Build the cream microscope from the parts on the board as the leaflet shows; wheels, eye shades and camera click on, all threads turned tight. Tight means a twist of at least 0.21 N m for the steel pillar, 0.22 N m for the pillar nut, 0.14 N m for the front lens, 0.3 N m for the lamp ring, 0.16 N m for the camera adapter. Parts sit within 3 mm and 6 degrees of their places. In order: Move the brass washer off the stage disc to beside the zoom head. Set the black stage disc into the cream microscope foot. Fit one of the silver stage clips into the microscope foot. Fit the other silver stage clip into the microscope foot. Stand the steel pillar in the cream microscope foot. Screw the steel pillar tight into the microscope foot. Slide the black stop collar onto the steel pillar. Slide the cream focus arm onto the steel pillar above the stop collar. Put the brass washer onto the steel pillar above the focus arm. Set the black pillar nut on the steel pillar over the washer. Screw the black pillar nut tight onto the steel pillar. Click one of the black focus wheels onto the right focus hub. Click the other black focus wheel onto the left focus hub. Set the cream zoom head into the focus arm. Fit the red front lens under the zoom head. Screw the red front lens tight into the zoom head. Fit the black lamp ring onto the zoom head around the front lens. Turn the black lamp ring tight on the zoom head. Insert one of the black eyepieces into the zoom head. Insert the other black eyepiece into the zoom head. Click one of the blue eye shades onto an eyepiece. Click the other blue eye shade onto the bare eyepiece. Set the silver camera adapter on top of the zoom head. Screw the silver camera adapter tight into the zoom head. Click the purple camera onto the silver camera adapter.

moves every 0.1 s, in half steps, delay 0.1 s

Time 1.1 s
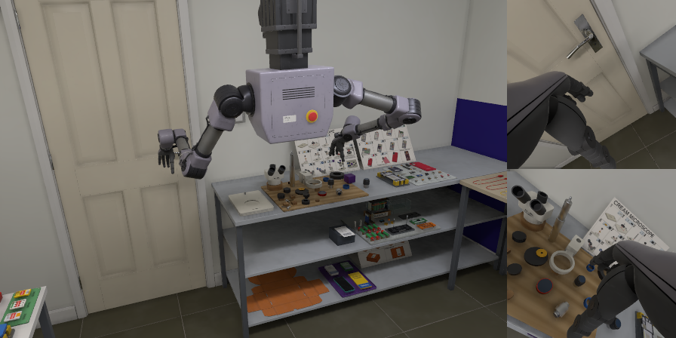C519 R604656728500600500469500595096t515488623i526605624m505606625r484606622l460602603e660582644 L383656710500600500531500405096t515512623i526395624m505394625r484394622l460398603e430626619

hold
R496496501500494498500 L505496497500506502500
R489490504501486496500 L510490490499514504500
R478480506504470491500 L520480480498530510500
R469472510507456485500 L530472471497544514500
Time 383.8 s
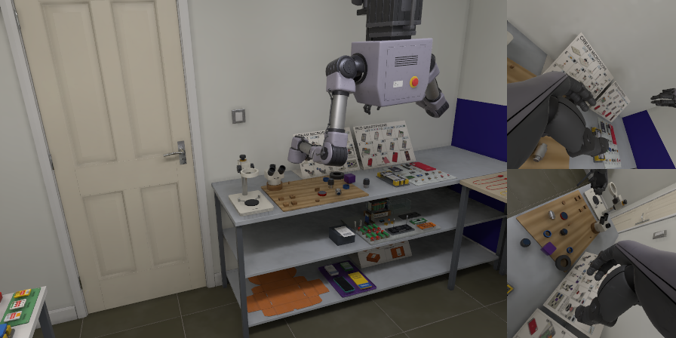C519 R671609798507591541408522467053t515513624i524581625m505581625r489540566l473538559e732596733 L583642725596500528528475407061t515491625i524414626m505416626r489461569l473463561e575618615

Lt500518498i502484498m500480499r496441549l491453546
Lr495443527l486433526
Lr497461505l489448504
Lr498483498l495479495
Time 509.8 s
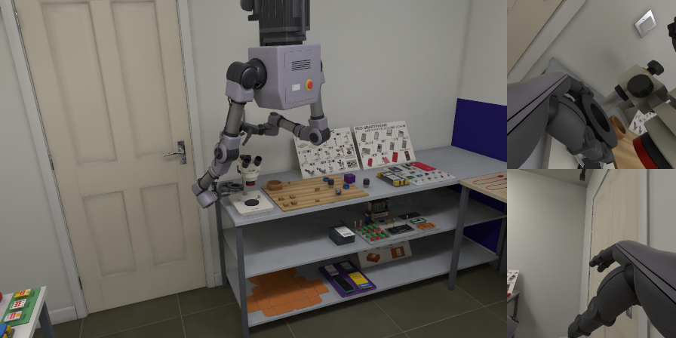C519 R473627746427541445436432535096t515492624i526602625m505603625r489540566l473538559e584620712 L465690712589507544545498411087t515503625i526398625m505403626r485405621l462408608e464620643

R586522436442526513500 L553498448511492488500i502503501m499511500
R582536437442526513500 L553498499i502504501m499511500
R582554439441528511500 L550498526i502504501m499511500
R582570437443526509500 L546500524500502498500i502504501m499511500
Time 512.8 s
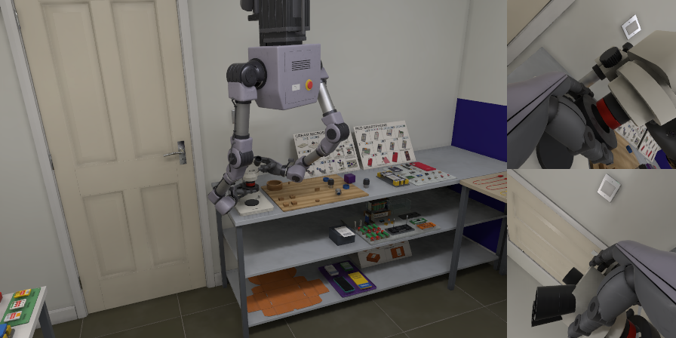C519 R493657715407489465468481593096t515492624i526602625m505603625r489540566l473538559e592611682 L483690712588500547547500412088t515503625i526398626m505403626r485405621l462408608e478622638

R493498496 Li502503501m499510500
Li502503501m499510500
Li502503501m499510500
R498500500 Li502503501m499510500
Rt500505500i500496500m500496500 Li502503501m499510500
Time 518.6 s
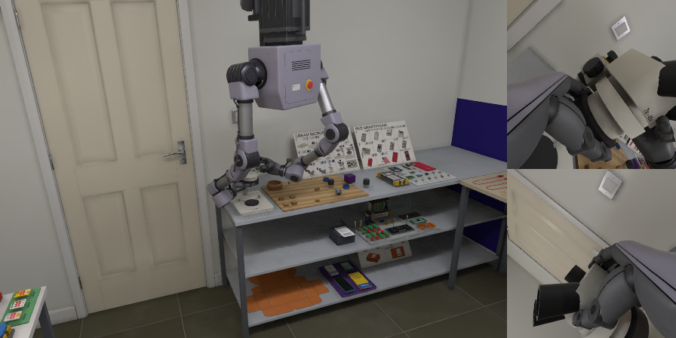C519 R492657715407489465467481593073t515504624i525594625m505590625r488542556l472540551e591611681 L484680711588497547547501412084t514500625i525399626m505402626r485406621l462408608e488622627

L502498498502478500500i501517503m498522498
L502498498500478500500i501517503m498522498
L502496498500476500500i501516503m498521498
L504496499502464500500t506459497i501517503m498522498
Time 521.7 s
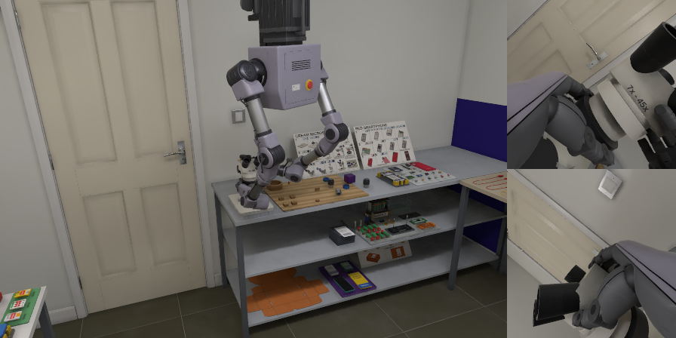C519 R492657715407489465467482593073t515504624i525594625m505591625r488542556l472540551e591611681 L484680709535497594594501465090t516505625i525399626m505401627r485404621l462407607e507617616

L474500515497600504500t500506498i500495498m500494499r499492500l498493497
L477502524497610504500t499507498i500496499r499491500
L485504525495612503500l499494497
L493504523495596503500r500498500
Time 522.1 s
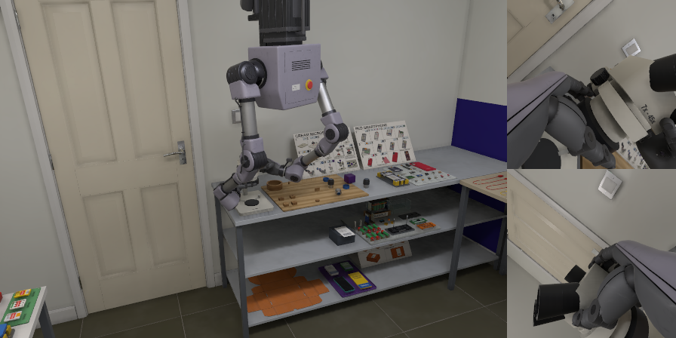C519 R492657715407489465467482593073t515504624i525594625m505590625r488542556l472540551e591611681 L482680711588499547547502412096t515510624i526395624m505395626r484395622l461401605e482622633

L500500518498576502500t500501500
L510500512500558500500
L507498506500534502500
hold
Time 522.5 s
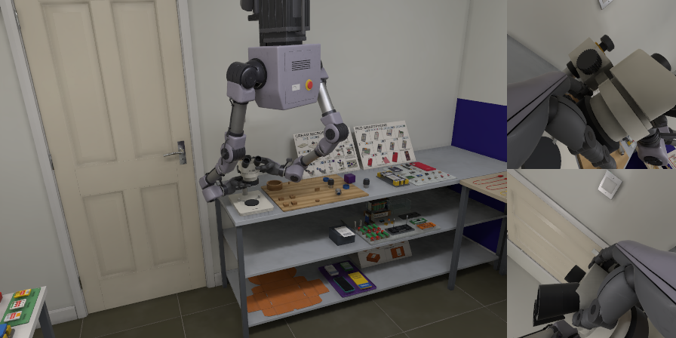C519 R492657715407489465467482593073t515504624i525594625m505590625r488542556l472540551e591611681 L483680713600499498498501400096t515512623i526395624m505394626r484394622l460398603e466618657

hold
Lm500499500
Lt500497501i500504501m500502500r500503500l500501501
L498502500t500494501i499507501m500505499r500505500l501504502
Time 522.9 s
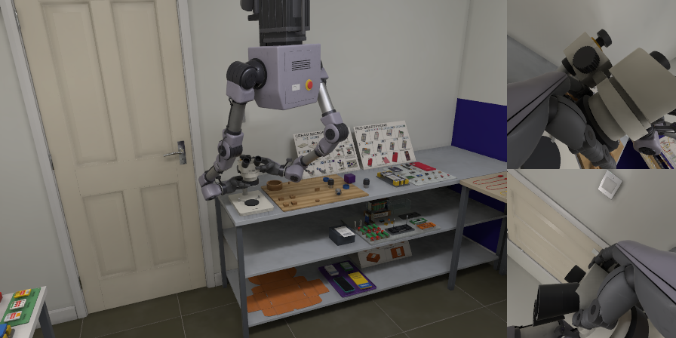C519 R492657715407489465467482593073t515504624i525594625m505590625r488542556l472540551e591611681 L483680713600500495495501400096t515512623i526395624m505394626r484394622l460398603e466618657

L498502500498500498500i499507501m500509500r500505500l501506503
Lt500495501i500505500m500504500r500505500l501506503
L500500498500496500500t500496500i500503500m500505500r501506500l500501501
L500500498500492502500t500491502i500504501m500501500r501507500l500501501
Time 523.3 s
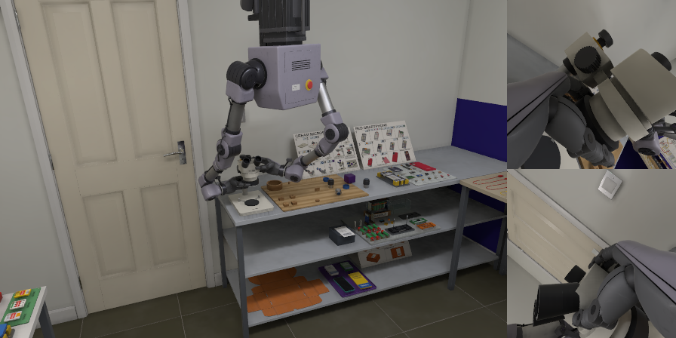C519 R492657715407489465467482593073t515504624i525594625m505590625r488542556l472540551e591611681 L483680713600499496496500400089t515506624i525402625m505401625r484400622l462404606e465618657

L501502496500484500500t500477502i499510502m500505500l501503501
L500502492500466500500t501465501i499517502m500508500
L502500488500448500500t501468501
L507498487500432498500t500468500i499517501m500508500r500501500l500501501
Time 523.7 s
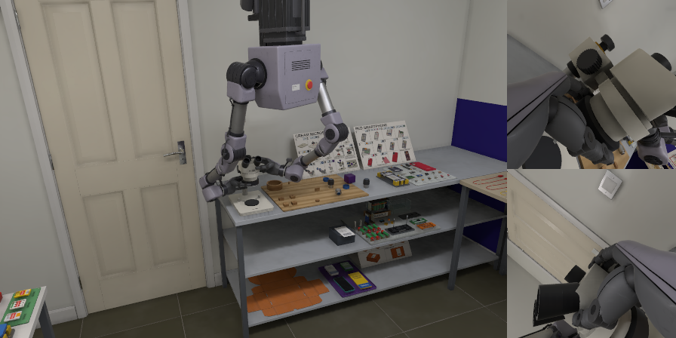C519 R492657715407489465467482593073t515504624i525594625m505590625r488542556l472540551e591611681 L482680712599500514514500401085t516502625i525403626m505402625r485406621l462407607e476622641

L509498486500418498500
L513498486500412498500i499517501
L515498489500414498500t501470500
L514498493500424500500
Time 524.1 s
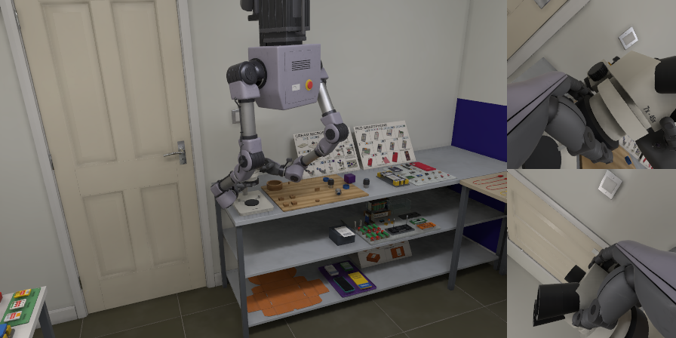C519 R492657715407489465467482593073t515504624i525594625m505590625r488542556l472540551e591611681 L483680711575500566566500425084t515502625i525403626m505402625r485407621l462408608e498620619

L511500496500440500500
L504500501502468500500t502472500i499517501
L502500502502488500500t502473500
Li499516501
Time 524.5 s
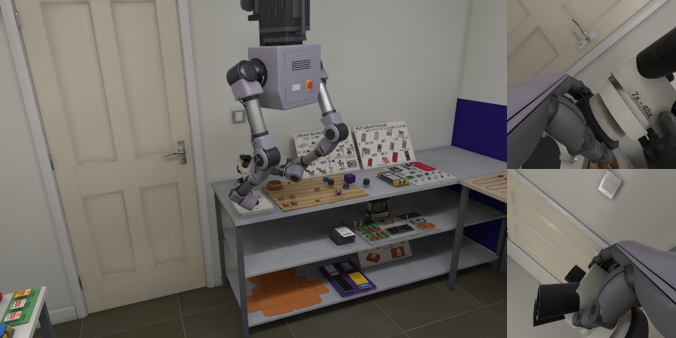C519 R492657715407489465467482593073t515504624i525594625m505590625r488542556l472540551e591611681 L484680710548500588588499452085t515503625i525403625m505402625r485407621l462408608e506617616

Lt502474501i499514502m500507501
Lt501482501i499510501m500505500
L498500500500502500500t500495501i500503501m500501500
L495498497502504500500t500501500i500500499m500500499
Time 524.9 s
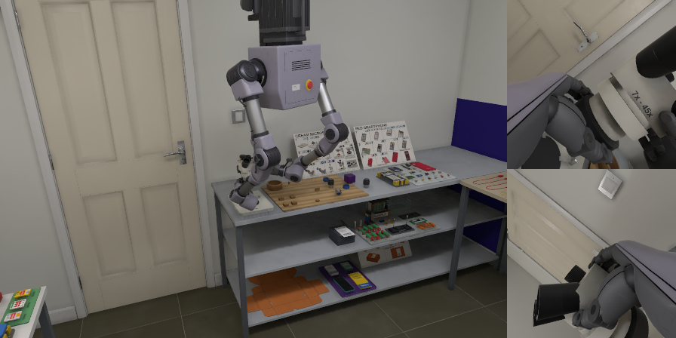C519 R492657715407489465467482593073t515504624i525594625m505590625r488542556l472540551e591611681 L484680710548500588588499452085t515503625i525403625m505402625r485407621l462408608e506617616

L495498497502504500500i500499500m500499500r500499500l500499500
L495500497500510500500t500501500r500498500l500499499
L490500500500530500500i500498500m500498500l500498499
L483500505500552500500t500503500i500497500m500496500r500496500l499496498
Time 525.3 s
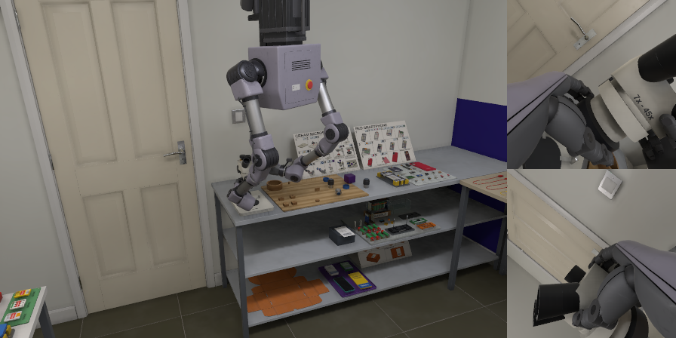C519 R492657715407489465467482593073t515504624i525594625m505590625r488542556l472540551e591611681 L483680709557499582582500443089t515505625i525401625m505401625r485406622l463409608e502618616

L479500512502572502500t500506499i501495500m500493500r499491500
L484502517500582502500t501506498i501495499r499489500l499494497
L487502524500590502500t501504499i500496499l499494497
L495502524498588500500l499494497
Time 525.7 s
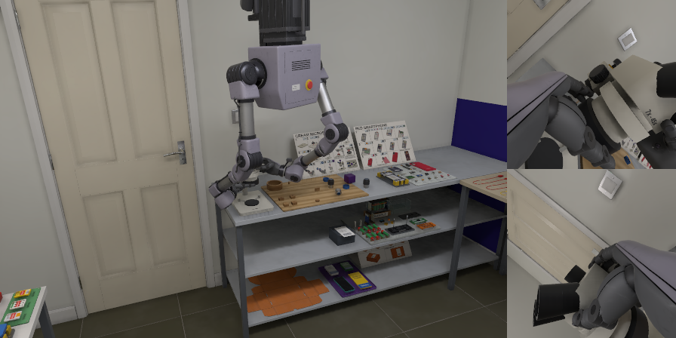C519 R492657715407489465467482593073t515504624i525594625m505590625r488542556l472540551e591611681 L481681711593499537537501407096t515511623i526395624m505394625r484395622l462406607e482622632

L504500521498574500500t500501500i500499500l499494497
L511500515500558502500l499494497
L509498508502536502500l499494497
Rt504547490r500501500l500501500 Ll499494497
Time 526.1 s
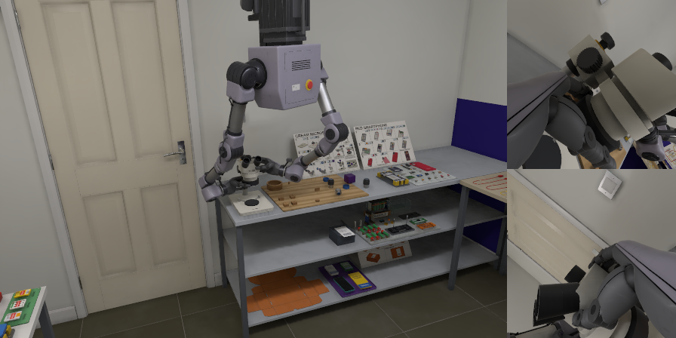C519 R492657715407489465467482593073t515504624i525594625m505590625r488542556l472540551e591611681 L482680713600499496496501400096t515512623i526394624m505394625r484394622l461402605e465617657

L503500496
L502498502500502500500
hold
L500500500
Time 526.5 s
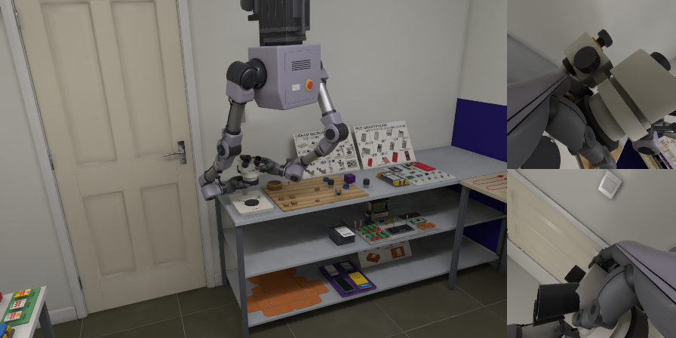C519 R492657715407489465467481593073t515504624i525594625m505590625r488543556l472541551e591611681 L483680713600499495495500400096t515512623i526394624m505394625r484394622l460398603e464617658

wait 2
Lt500497501i500503501m500504500r500504500l501502501
L500502498500498500500t500494501i499506501m500506500r500505500l501505503
Lt500493501i499509501r500505500l502507504
L500500498500496500500i500505500m500506500r500505500
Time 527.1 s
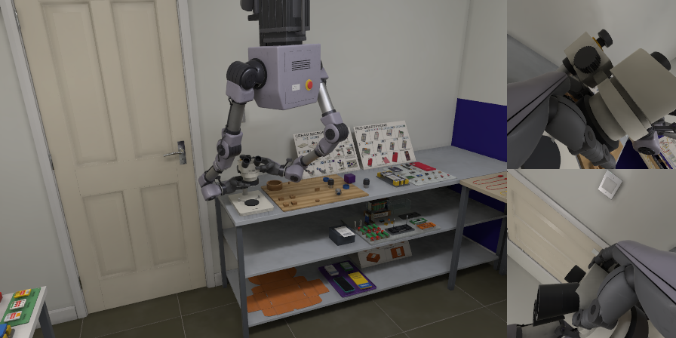C519 R492657715407489465467482593073t515504624i525594625m505590625r488543556l472541551e591611681 L483680712600499495495500400092t515507624i525401626m505399625r484399622l461402605e465617658

L498500498500492502500t500496500i500499500m500505500r500505500l500501501
L501502494500484500500t500490502i500503501m500502501r501506500l500501501
L500500492500468500500t500479502i499511502m500504500
L502500488500450500500t500471501i499516502m500508500
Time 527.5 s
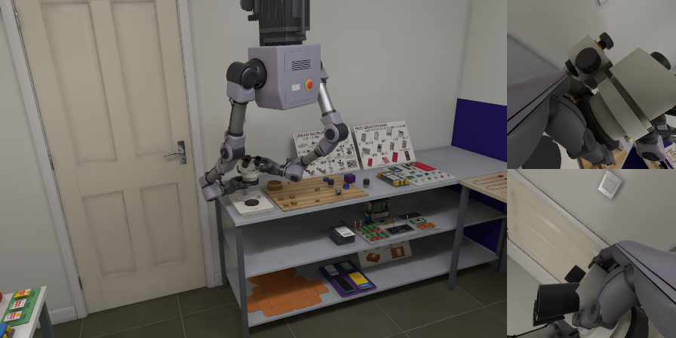C519 R492657715407489465467481593073t515504624i525594625m505590625r488543556l472541551e591611681 L482680712600500508508500400086t515503625i525402626m505401625r485405622l462406607e472621647

L507500485500432498500t501469501m500509500l500501500
L509498486500424498500i499516502
L508498489500436498500t501470499m500510500r500501500
L507500495500458498500t501471499i499517501l500498499
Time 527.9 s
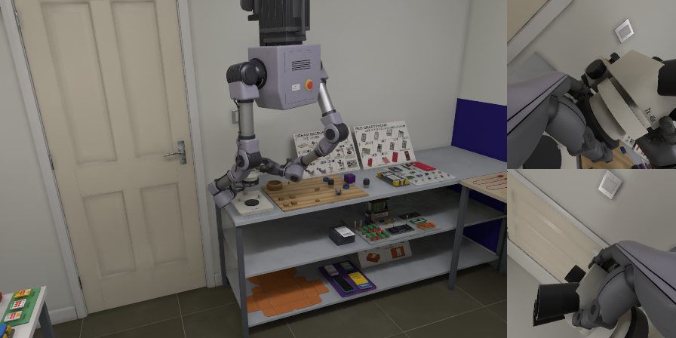C519 R493657715407489465467482593073t515504624i525594625m505590625r488543556l472541551e591611681 L483680711584500554554500416084t515501625i525401626m505401625r485406622l463410609e490622625

L504500499500468500500t502468499i499519502m500512500
L504498499502470500500t502468499
L504498499502470500500t502470500i499516502m500510500
L504500499500468498500t502473500m500509500
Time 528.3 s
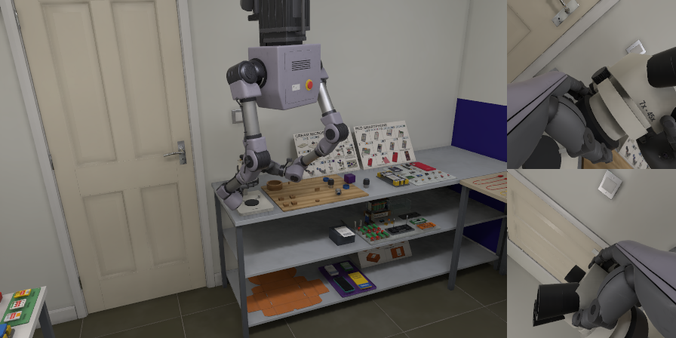C519 R492657715407489465467481593073t515504624i525594625m505590625r488543556l472541551e591611681 L483680710570500572572500430084t515501625i525402626m505402625r485406622l463411609e498620619

L507500497500458498500t502474500i499515501
L509498498502452500500t502475500i499514501
L506500499500468502500m500508500
L502500500500488500500t502476501i499513502
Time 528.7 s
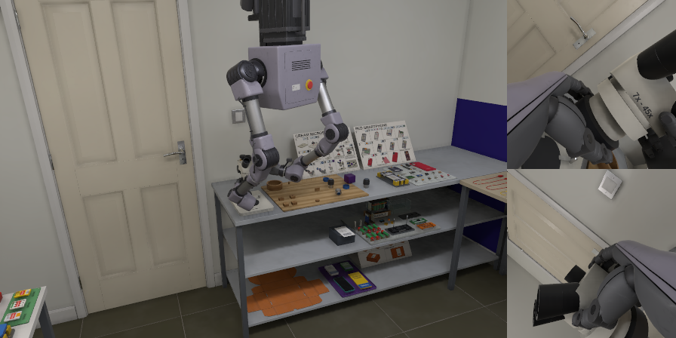C519 R492657715407489465467481593073t515504624i525594625m505590625r488543556l472541551e591611681 L484680710547500588588500453085t515502625i525402625m505402625r485407622l463411609e507617616

Lt502478501i499512501m500507500
Lt502480501i499511501
Lt502485501i499508501m500505500l499497499
L496500499500502500500t500495501i500503501m500502500l500499500
L495498497500504500500t500500501i500499500m500499500
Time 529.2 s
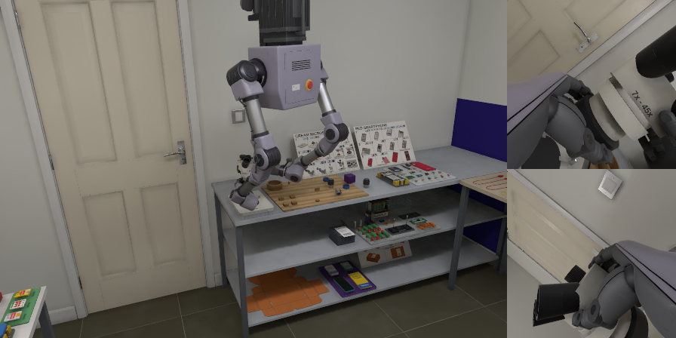C519 R492657715407489465467481593073t515504624i525594625m505590625r488543556l472541551e591611681 L484680710547500588588499453085t515503625i525402625m505402625r485407622l463410609e506617616

L495498495500504500500t500501500r500499500
L495500495500508500500i500498500m500498500r500498500
L490500498500526500500l500499500
L483500503502550500500t500503500i500497500m500496500r500496500l499497499
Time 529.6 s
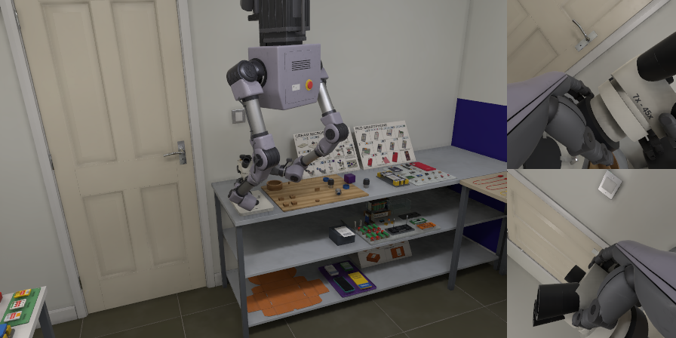C519 R492657715407489465467482593073t515504624i525594625m505590625r488543556l472541551e591611681 L483680709552500585585499448088t515504625i525400625m505401625r485405622l463410609e503618615

L481500513502570500500t500507499i501495499m500494500r499492500l498493497
L484500519500582502500t500507498m500494500r499490500l498492496
L487502524500590502500i500497499r499492500l498492496
L493504523498588502500l498493496
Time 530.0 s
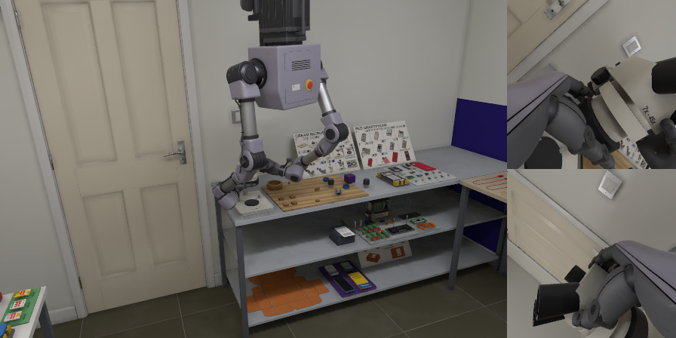C519 R492657715407489465467482593073t515504624i525594625m505590625r488543556l472541551e591611681 L481680710588499547547501412096t515510623i526396625m505394625r484396622l462405607e482622631

L504500521498576502500
L509498514500562502500
L509498508500538500500l499496498
hold
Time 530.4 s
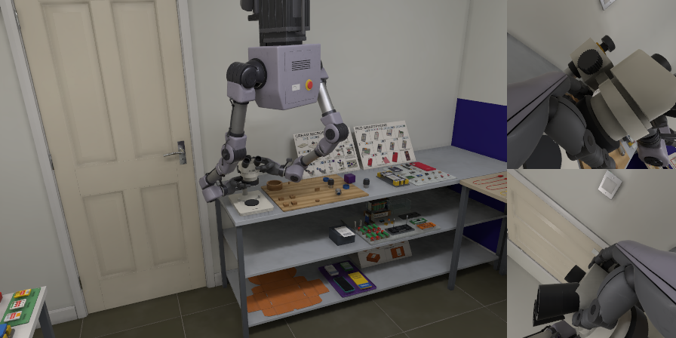C519 R492657715407489465467481593073t515504624i525594625m505590625r488543556l472541551e591611681 L482680712600499498498500400096t514512623i526395624m505394625r484394622l461402605e466618656

hold
L500500500
Lt501492502i499505501m500502500r500501500l500501501
L500500500502500502500t501490502i499509501m500505500r500505500l501503502
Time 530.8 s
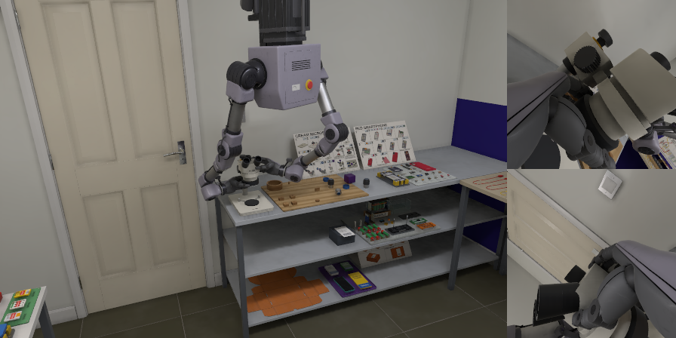C519 R492657715407489465467481593073t515504624i525594625m505590625r488543556l472541551e591611681 L483680712600499495495500400096t514512623i526395624m505394625r484394622l460398603e465617657

L500498502m500505500r501508500l501504502
Li500505500m500505500r500505500
L500500500500496500500t499500500i500499500m500505500r500505500l501503502
L500500500500492500500t500499500i500502500m500501500r500504500l501502501
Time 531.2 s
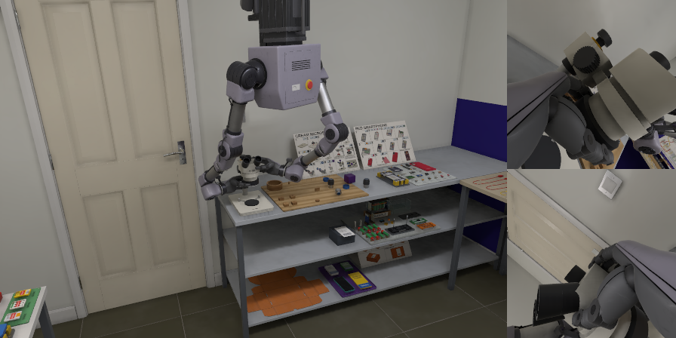C519 R492657715407489465467481593073t515504624i525594625m505590625r488543556l472541551e591611681 L483680712600500495495500400088t515504624i525402625m505400625r485400622l462404606e467618656

L500500498500486500500t500488501i499507501m500502500r501506500l501504501
L501500494500470500500t501478502i499512502m500503501
L502500488500452500500t501475502i499512502m500505501
L505500485502434498500t501480501i499510501m500503500
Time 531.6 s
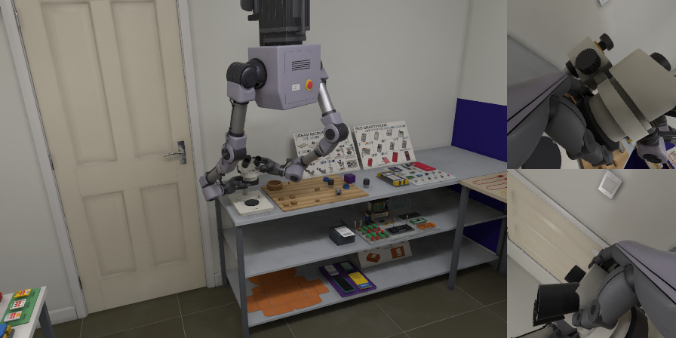C519 R492657715407489465467481593073t515504624i525594625m505590625r488543556l472541551e591611681 L483680712599501512512500401085t515503624i525403625m505402625r485406622l463408608e476622641

L507500485502420498500t500483501m500503500
L511498486500412498500t500480501i499513501m500504500
L513498488500414498500t500480501i499512501m500503500
L512498490502424498500t501483501i499510501
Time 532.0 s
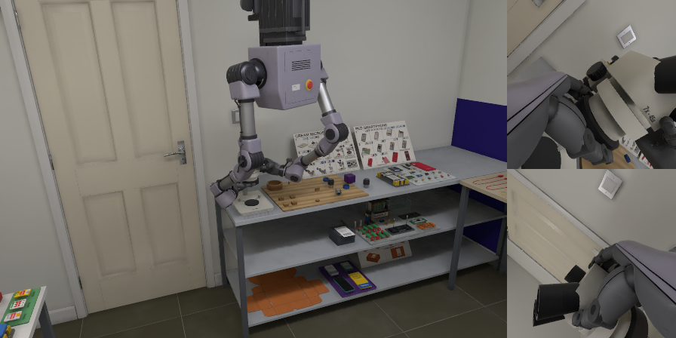C519 R492657715407489465467481593073t515504624i525594625m505590625r488543556l472541551e591611681 L483680711576500565565500424085t514502624i525403625m505402625r485407622l463408607e498620619

L511500494502436498500t501484501m500502500
L507500497500460500500t501486501i499509501
Lt501487501i499508501
Lt501489501m500502500
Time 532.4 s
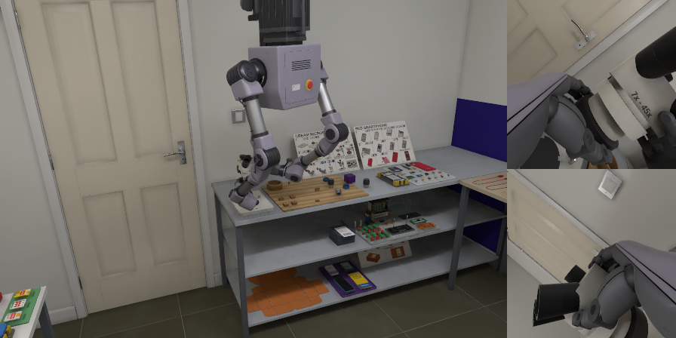C519 R492657715407489465467481593073t515504624i525594625m505590625r488543556l472541551e591611681 L484680710547500588588500453085t514503624i525403625m505401625r485407622l463408607e507617616

Lt501490501i500507501m500501500
Lt501492501i500505501
L498500498502502500500t500497500i500502500
L495500495502504500500t500499500i500499500m500499500
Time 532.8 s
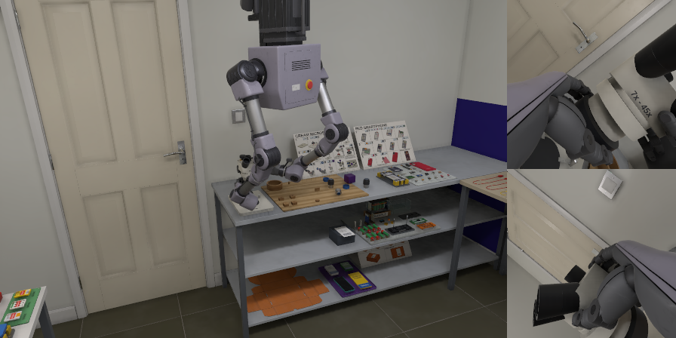C519 R492657715407489465467481593073t515504624i525594625m505590625r488543556l472541551e591611681 L484680710547499588588500453086t515503624i525402625m505401625r485407622l463408607e506618616

L495500495500504500500t500501500r500499500l500499500
L495500495500506500500i500499500m500498500r500498500l500498500
L490500498500524500500t500501500i500499500l500499500
L485500503500548500500t500502500i500497500m500497500r500497500l500499500
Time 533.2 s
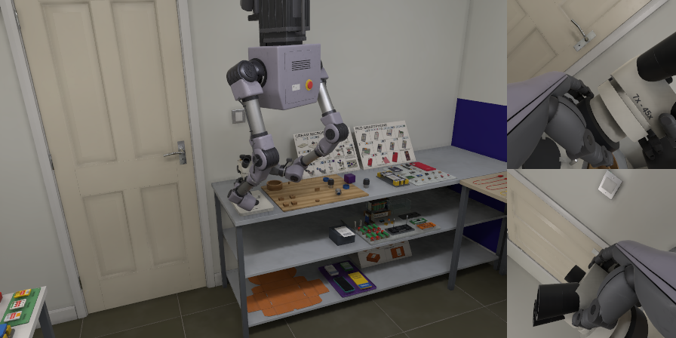C519 R492657715407489465467482593073t515504624i525594625m505590625r488543556l472541551e591611681 L483680709555499583583500445089t514505624i525401625m505400625r485405622l462406607e503618616

L482498511500568502500t500506500i501494500m500494500r499492500l499495498
L482500517500582502500t501508499i500496500r499492500l498493497
L487502522500588502500t501505499i500497499r499492500l498493497
L493502525498588502500i500499500r500495500l499495497
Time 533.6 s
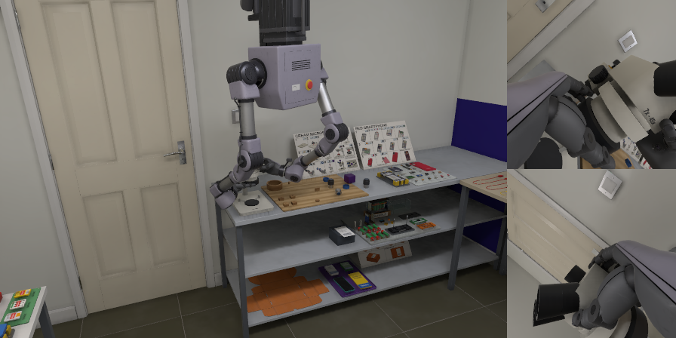C519 R492657715407489465467482593073t515504624i525594625m505590625r488543556l472541551e591611681 L481680711592499540540501408096t515512623i526396625m505394625r484397622l461400605e483622631

L502500523498578502500
L509498516500564502500
L511498508500540502500l500500501
Ll500501501
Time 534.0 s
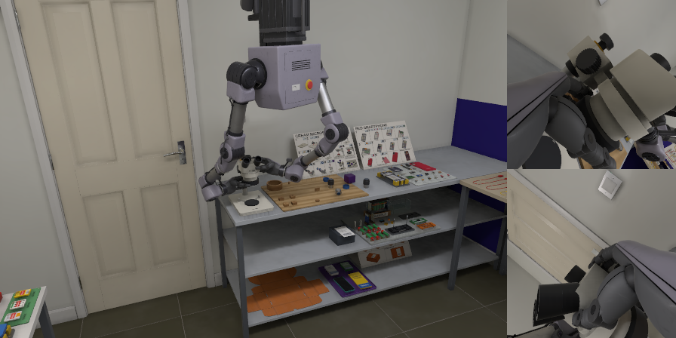C519 R492657715407489465467481593073t516504624i525594625m505590625r488543556l472541551e591611681 L482680713600500496496501400096t515512623i526395625m505394625r484394622l460397603e466618656

L503502496500504500500l500501500
hold
hold
L502500498t500495501i500503501m500501500r500501500l500502501
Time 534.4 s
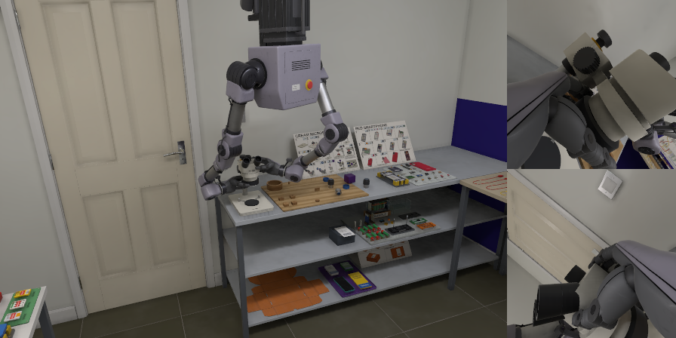C519 R492657715407489465467481593073t515504624i525594625m505590625r488543556l472541551e591611681 L483680713600500495495501400096t515512623i526395624m505394625r484394622l461401605e465617657

L502500498500498500500t500491501i499506501m500505500r500504500l501504502
Lt500491501i499507501r501507500
L500500500500496500500i500505500m500505500r500504500
L500500500500492500500i500499500m500505500r500504500
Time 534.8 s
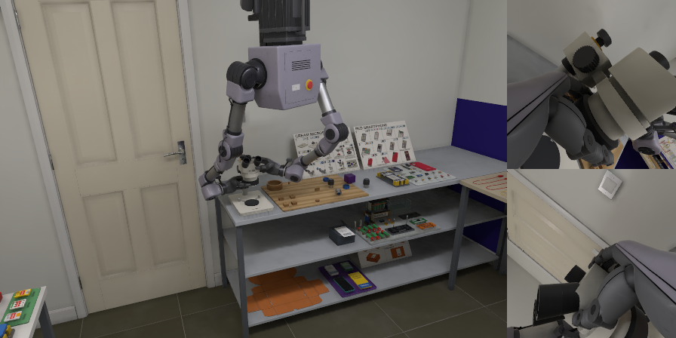C519 R492657715407489465467481593073t515504624i525594625m505590625r488543556l472541551e591611681 L483680713600500496496501400089t515504624i525402626m505399625r484400622l462405607e467618655

L501500496500484500500t500496501i500500501m500501500r500505500l500501500
L499500494500468500500t500488501i500505501m500502500r501506500l500502501
L502502488500450498500t500479501i499511501m500503500
L507500485500434498500t501474501i499512501m500505501
